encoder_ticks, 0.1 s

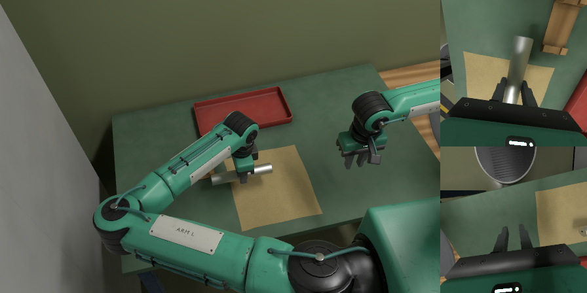R joints 88 19 -90 115 -92 90 -86, 440 13 145, 0 0 -100, -3 100 0, 23. L joints 75 62 -85 116 80 -85 -33, 508 311 74, 0 0 -100, 100 6 0, 32. Torso joints 671. Base. Camera -129 402 1050, 61 -3 -79, -14 -99 -7
3049,2260,1019,3353,999,3069,1071,23,2899,2754,1079,3364,2953,1079,1677,32,671,0,0,2048

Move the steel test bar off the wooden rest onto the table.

3019,2258,990,3373,958,3050,1090,23,2886,2716,1078,3419,2933,1067,1765,0,672,0,0,2048
